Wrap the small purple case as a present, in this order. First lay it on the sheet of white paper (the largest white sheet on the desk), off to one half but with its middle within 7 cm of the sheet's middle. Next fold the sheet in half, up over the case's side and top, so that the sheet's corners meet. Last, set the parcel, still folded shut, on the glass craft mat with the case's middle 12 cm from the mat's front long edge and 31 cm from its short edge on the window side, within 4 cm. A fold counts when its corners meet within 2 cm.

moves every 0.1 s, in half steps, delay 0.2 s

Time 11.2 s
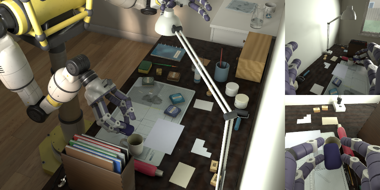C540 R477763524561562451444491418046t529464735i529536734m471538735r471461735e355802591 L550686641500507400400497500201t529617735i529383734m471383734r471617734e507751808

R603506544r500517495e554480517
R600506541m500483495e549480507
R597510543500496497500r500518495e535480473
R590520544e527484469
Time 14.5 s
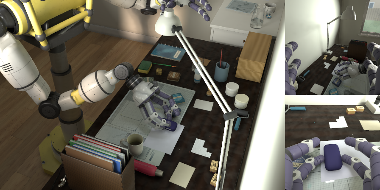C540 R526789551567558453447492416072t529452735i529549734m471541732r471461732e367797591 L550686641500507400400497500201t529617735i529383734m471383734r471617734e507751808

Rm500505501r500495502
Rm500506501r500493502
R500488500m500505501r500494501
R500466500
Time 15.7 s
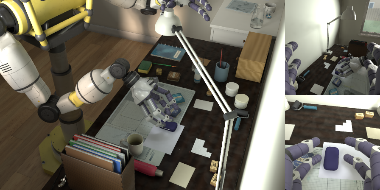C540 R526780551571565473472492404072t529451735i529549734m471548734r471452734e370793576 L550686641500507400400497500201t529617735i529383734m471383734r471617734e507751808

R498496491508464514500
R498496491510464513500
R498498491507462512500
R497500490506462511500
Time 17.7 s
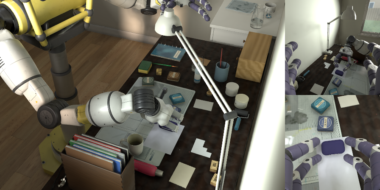C540 R522784546528580553588500452072t529451735i529549734m471548734r471451734e393755532 L550686641500507400400497500201t529617735i529383734m471383734r471617734e507751808

R498540501
R501532502
R500520500499502498500
R499510498
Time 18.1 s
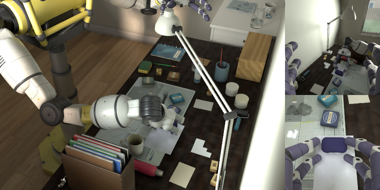C540 R522791545523581554591501460072t529451735i529549734m471548734r471451734e394755533 L550686641500507400400497500201t529617735i529383734m471383734r471617734e507751808

Rm500502501
hold
hold
R476508508500506500500
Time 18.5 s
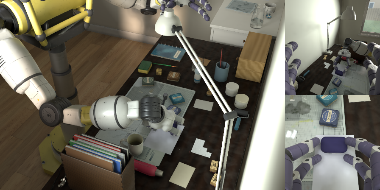C540 R522791545524581554591500459072t529451735i529549734m471548734r471452734e393755533 L550686641500507400400497500201t529617735i529383734m471383734r471617734e507751808

R452508520500512500500
R429508533500518500500m500500501
R421506539503524500500m500499500r500497501
R422506540504528502500m500499500
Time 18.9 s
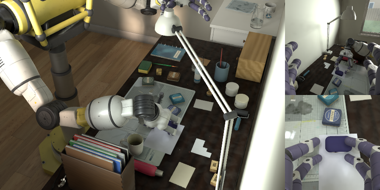C540 R514791548529582550588499452072t529451735i529549734m471551735r471454734e383765534 L549686641499507400400497500201t529617735i529383734m471383734r471617734e507751808

R424506542504532502500m500498500r500495502
R432506540504534502500r500494502
R438506541504536502500m500499500r500493502
R442506543504536502500
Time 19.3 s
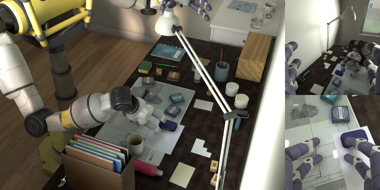C540 R499791557542581541571498430072t529451735i529549734m471549735r471454734e365781539 L550686641500507400400497500201t529617735i529383734m471383734r471617734e507751808

R446506545504536502500r500493501
R453506550501536502500r500492501
R458506553501536502500
R463506560501536502500
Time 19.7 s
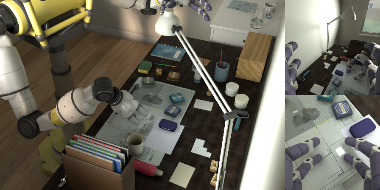C540 R488791565551581528549499413072t529451735i529549734m471549735r471452734e352792550 L550686641499507400400497500201t529617735i529383734m471383734r471617734e507751808

R465506563501536502500
R469506565501536502500m500499499
R469506567501538502500
R473506572500538500500
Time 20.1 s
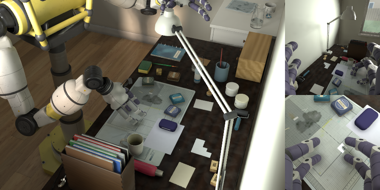C540 R482791576557581514524500403072t529451735i529549734m471549735r471450734e345800564 L550686641499507400400497500201t529617735i529383734m471383734r471617734e507751808

R477506574500538500500
R483506579501538502500
R487506584501538502500r500495502
R492506590498538501500m500499501e508508595
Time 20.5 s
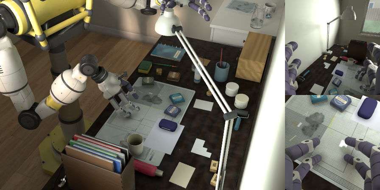C540 R478791588559581500500500400072t529451735i529549734m471549734r471451734e342804582 L550686641500507400400497500201t529617735i529383734m471383734r471617734e507751808

R492506587498536501500e509504589
R496506569500528500500e509500569
R497506551501520502500
R498506524r500493501
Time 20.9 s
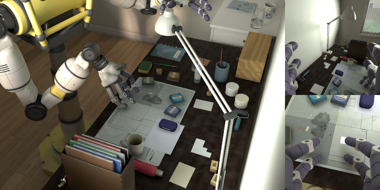C540 R476791604557581485475500403072t529451735i529549734m471549735r471452735e345805600 L550686641500507400400497500201t529617735i529383734m471383734r471617734e507751808

R500506510500502500500m500500499
hold
hold
R500482500
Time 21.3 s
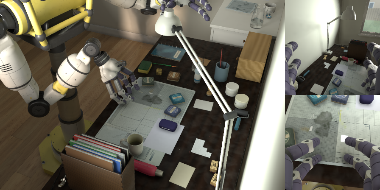C540 R476791607556581483471500404072t529451735i529549734m471548734r471452734e345805603 L550686641500507400400497500201t529617735i529383734m471383734r471617734e507751808

R502460496500498503500
R509452475498488507500r500499500e557484476
R519460452496478511500r500504499e565478450
R527476433495472514500r500505499e564476432
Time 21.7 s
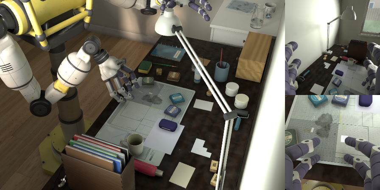C540 R476785606556582484475499403072t529451735i529549734m471549734r471446736e351803602 L550686641500507400400497500201t529617735i529383734m471383734r471617734e507751808

R528486435495470514500
R524492443494472512500
R520494451493478511500
R520494457495480509500e530470395
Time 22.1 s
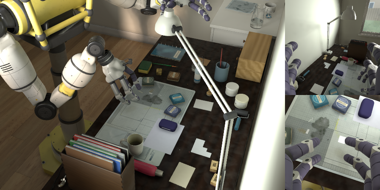C540 R481782593550586492496494400072t529451735i529549734m471549734r471451735e363799589 L550686641500507400400497500201t529617735i529383734m471383734r471617734e507751808

R520496451496478511500e528456351
R524494436494472512500e528442341
R527494431495468514500e527432349
R530490431497466515500e525422353
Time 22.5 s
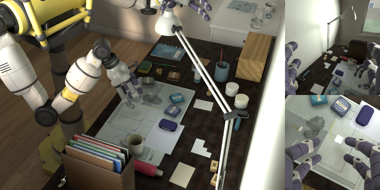C540 R486781582543590496516488402072t529451735i529549734m471549734r471451735e369790564 L550686641500507400400497500201t529617735i529383734m471383734r471617734e507751808

R529492429497466515500e522412356
R527492431497466515500e516406368
R528492432495466514500e512398376
R528492432498466514500e511394387
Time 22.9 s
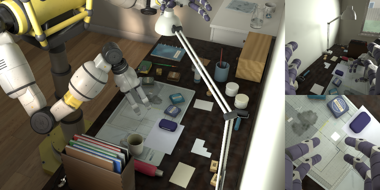C540 R491780570533594500538487408072t529451735i529549734m471549734r471451735e375772535 L550686641500507400400497500201t529617735i529383734m471383734r471617734e507751808

R530494431498468514500e512390399
R530492431497468512500e514388411
R530494434497468512500e515388425
R531498435497468512500e520398444
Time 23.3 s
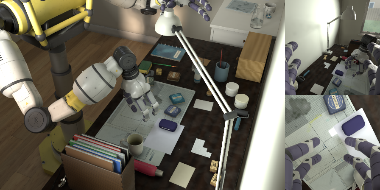C540 R498779554520598503562490423072t529451735i529549734m471549734r471451735e380749515 L550686641500507400400497500201t529617735i529383734m471383734r471617734e507751808

R538506438496468511500
R544516443494468512500
R553526451493468513500
R560534456491468512500
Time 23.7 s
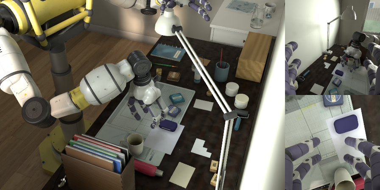C540 R505780542509600504580496440072t529451735i529549734m471549734r471451735e387732509 L550686641500507400400497500201t529617735i529383734m471383734r471617734e507751808

R557542463490470510500
R549546469491476507500
R534548481492484503500
R517546492
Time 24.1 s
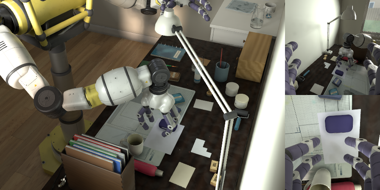C540 R515789535498600502590503457072t529451735i529549734m471549734r471451735e401724517 L550686641500507400400497500201t529617735i529383734m471383734r471617734e507751808

R502542499
R500534500
R500522500
hold
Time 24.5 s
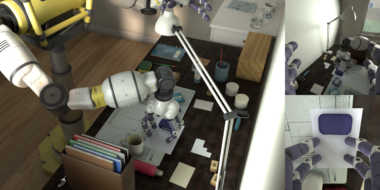C540 R516795534499600501591501459072t529451735i529549734m471549734r471451735e401726519 L550686641500507400400497500201t529617735i529383734m471383734r471617734e507751808

Rm500501501
hold
hold
R488506507500502500500
R473506514500506500500i500501501e476510483
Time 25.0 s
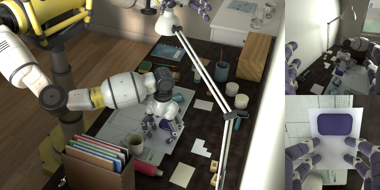C540 R517796534500600500591500458072t529451735i529549734m471548734r471451734e401727518 L550686641500507400400497500201t529617735i529383734m471383734r471617734e507751808

R461506518500508500500
R461506515501506502500
R474508513502504503500i500499500
Rt500499500r500498501
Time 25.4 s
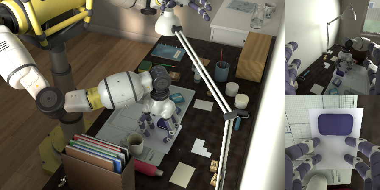C540 R511796537501600499589499455072t529452734i529550735m471549735r471453734e395730515 L550686641500507400400497500201t529617735i529383734m471383734r471617734e507751808

hold
Ri500498500
R498508501501500502500
R482508509501504502500r500497501
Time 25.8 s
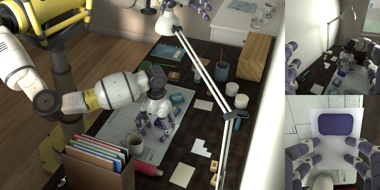C540 R509796538500600500589499454073t529451734i529550735m471549735r471452734e395730514 L550686641500507400400497500201t529617735i529383734m471383734r471617734e507751808

R461508518501510502500
R442508530500518500500
R431508536501526502500i500498499e456526479
R428508541501532502500r500496501e454506467
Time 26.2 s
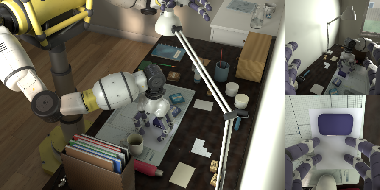C540 R504796540501600500586499450073t529451734i529549735m471549735r471453734e390734512 L550686641500507400400497500201t529617735i529383734m471383734r471617734e507751808

R429506543502536503500i500501500e458484459
R432508543502536503500r500494501e463484466
R433508545504538502500r500493501e468482469
R439508548505536503500r500493502e473494478
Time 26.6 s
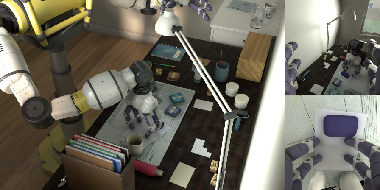C540 R490796548501600498572498431071t529451734i529548734m471549735r471454734e381732505 L550686641500507400400497500201t529617735i529383734m471383734r471617734e506751808

R443508554505538503500r500493502e479500486
R454508561504538502500e491494492
R458506566502538503500r500492502e499498498
R461508571502536503500e503512508
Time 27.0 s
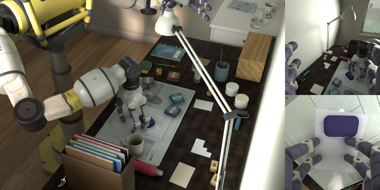C540 R477796560501600499548499413072t529451734i529549735m471549735r471453734e377731501 L550686641500507400400497500201t529617735i529383734m471383734r471617734e507751808

R464508574503536500500e509500505
R467508574501538502500e515494506
R468508576501538502500m500499500e517496509
R473508582503536500500e524490512
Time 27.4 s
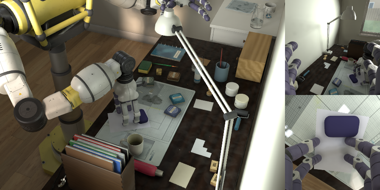C540 R470796574501600499524499403072t529451734i529549735m471549735r471451734e379730502 L550686641500507400400497500201t529617735i529383734m471383734r471617734e507751808

R480506584503536500500e534494521
R486508582501534502500
R491508586501534502500
R492506585500532500500i500499500r500503499
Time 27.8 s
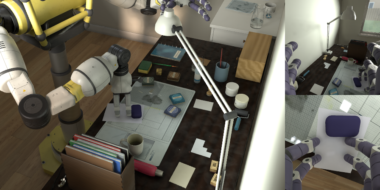C540 R465796590500600499497499400073t529451734i529550735m471549735r471446736e385729506 L550686641500507400400497500201t529617735i529383734m471383734r471617734e507751808

R495506585503530500500r500505499
R497506574503524500500r500505499
R497506558503520500500
R499506534503512500500
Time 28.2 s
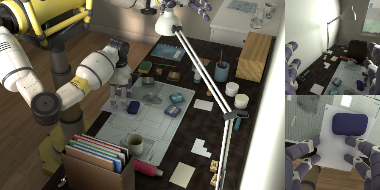C540 R464796604500600499478499402072t529452734i529550734m471549735r471449735e393735516 L550686641500507400400497500201t529617735i529383734m471383734r471617734e507751808

R498506514t500499501
Ri500498500
Rt500498501
R500504503t500496501i500500501m500502500r500498500
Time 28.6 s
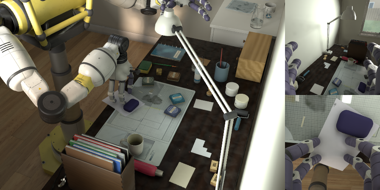C540 R464796610501600499471499404072t529452735i529550734m471549735r471451735e395737519 L550686641500507400400497500201t529617735i529383734m471383734r471617734e507751808

R500490503t500482500i500514500m500514500r500487500
R500466503t500480500i500516500r500487500e510480497
R508450491500504500500t500489500
R522448476499508498500t500500499i500504500
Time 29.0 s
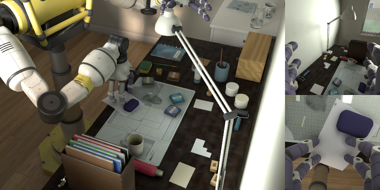C540 R464794610500600500471500404090t529441735i529556735m471556735r471444735e396735518 L550686641500507400400497500201t529617735i529383734m471383734r471617734e507751808

R532468460498512497500i500499500
R541484445498516494500r500499500
R544494440497520492500t500501500
R546496439495520491500
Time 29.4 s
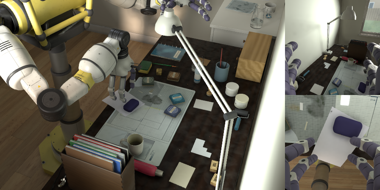C540 R469786605502600499465499406102t529437734i529564735m471562735r471438735e396731516 L550686641500507400400497500201t529617735i529383734m471383734r471617734e507751808

R545498444495518491500e491482482
R546500441494518489500e489486483
R537512453495514491500e489496489
R521530471498510494500
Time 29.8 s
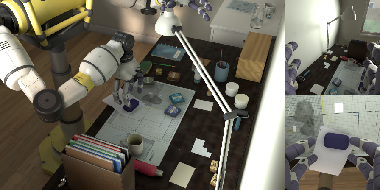C540 R480785591508600495451500413100t529437734i529563735m471562735r471438735e394728512 L550686641500507400400497500201t529617735i529383734m471383734r471617734e507751808

R509540488
R502540496
R500536500498500497500
R498530501
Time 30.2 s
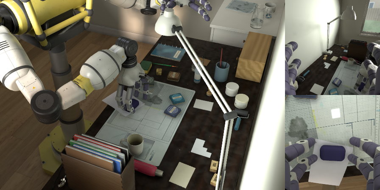C540 R483791587509599495447500415100t529437734i529563735m471562735r471438735e391731512 L550686641500507400400497500201t529617735i529383734m471383734r471617734e507751808

R498518501
hold
hold
R503508510500492500500m500501500
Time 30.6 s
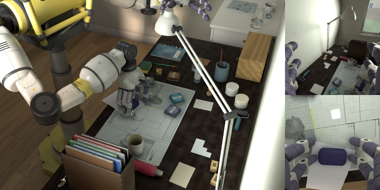C540 R483795587510599494447500415100t529437734i529563735m471562734r471438734e391733512 L550686641500507400400497500201t529617735i529383734m471383734r471617734e507751808

R508508519499482498500
R511508527499476498500
R512508529499474498500r500497501e516490508
R511508530499474498500r500496501
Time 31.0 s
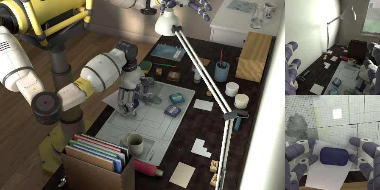C540 R484795590510599495456500410100t529437734i529563735m471565734r471440734e392732513 L550686641500507400400497500201t529617735i529383734m471383734r471617734e507751808

R512508531499472498500m500498501r500494501
R512508531499472498500r500493501
R513508530499472498500m500497501r500492501
R513508530502474499500m500496500r500492501
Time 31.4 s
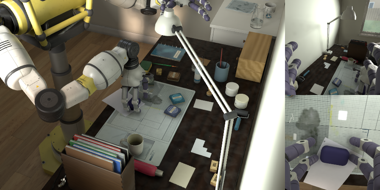C540 R487795596511599496474499403100t529437734i529563735m471565735r471441734e396730516 L550686641500507400400497500201t529617735i529383734m471383734r471617734e507751808

R512508531502474499500r500492501
R509508528500478497500m500496500r500493501
R507508522500484497500
R503508510500492497500
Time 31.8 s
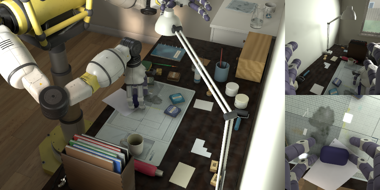C540 R489795602511599499492500400100t529437734i529563735m471563735r471437734e400729518 L550686641500507400400497500201t529617735i529383734m471383734r471617734e507751808

hold
R501508502r500495501
hold
hold
R498498501
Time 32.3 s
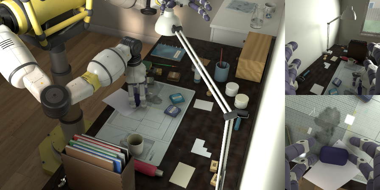C540 R489795603511599499495500400100t529437734i529563735m471562735r471436734e400728519 L550686641500507400400497500201t529617735i529383734m471383734r471617734e507751808

R496490501500504500500e499494496
R492492499501510504500m500499500r500499500e504492499
R486496498502516509500m500502500r500504500
R482504496501520512500r500504499
R482504496503520513500
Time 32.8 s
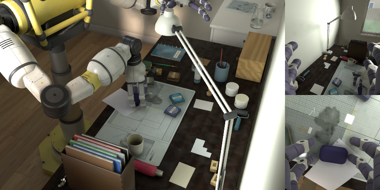C540 R488794603508600499489500401100t529437734i529563735m471561735r471433735e401728519 L550686641500507400400497500201t529617735i529383734m471383734r471617734e507751808

R483504498501516512500r500502500
R489504499501510507500r500501500
hold
R497500500500502503500
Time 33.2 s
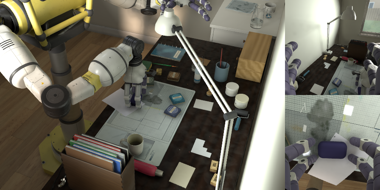C540 R484794602501600500477500403100t529437734i529563735m471562735r471437735e401729520 L550686641500507400400497500201t529617735i529383734m471383734r471617734e507751808

hold
R501500502t500511500i500489500m500489500r500511500
Rt500503500i500496500m500496500r500504500
Rt500503500i500497500m500496500r500503500
